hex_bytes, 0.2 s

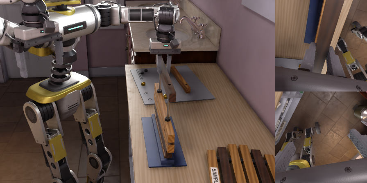R -267 341 820, 0 100 0, -62 0 -78, 110. L 103 472 1106, -1 100 1, -100 0 -7, 22. Base. Camera 778, 0 46 89, 100 -1 0

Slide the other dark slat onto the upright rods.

8008008008008008000008387FC83C800800800DAC800800800
